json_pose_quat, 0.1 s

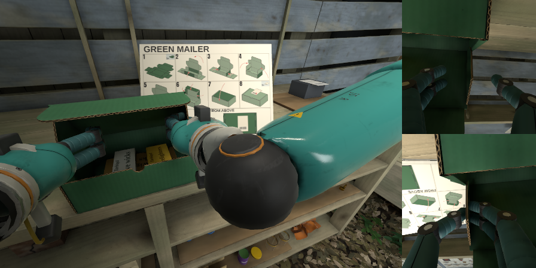R 500 -108 907, 97 -3 -22, 4 100 3, 0, tips 0 -9 145, 12 6 146, -12 6 147. L 481 108 910, 97 6 -25, -7 100 -1, 72, tips 0 45 146, 12 -44 147, -12 -44 147. Base. Head -20 30. Camera 193 -31 1059, 81 -30 -50, -34 -94 0
{"right": {"position": [0.500, -0.108, 0.907], "rotation": [0.624, 0.023, 0.781, 0.000], "gripper": 0.000, "thumb": [0.000, -0.009, 0.145], "index": [0.012, 0.006, 0.146], "middle": [-0.012, 0.006, 0.147]}, "left": {"position": [0.481, 0.108, 0.910], "rotation": [0.611, -0.030, 0.791, 0.015], "gripper": 0.072, "thumb": [0.000, 0.045, 0.146], "index": [0.012, -0.044, 0.147], "middle": [-0.012, -0.044, 0.147]}, "base": [0.000, 0.000, 0.000], "head": [-0.349, 0.526]}

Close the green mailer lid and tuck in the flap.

{"right": {"position": [0.501, -0.108, 0.906], "rotation": [0.623, 0.024, 0.782, -0.001], "thumb": [0.000, 0.007, 0.137], "index": [0.012, -0.003, 0.142], "middle": [-0.012, -0.006, 0.141]}, "left": {"position": [0.451, 0.112, 0.916], "rotation": [0.594, -0.029, 0.803, 0.038], "middle": [-0.012, -0.044, 0.146]}}
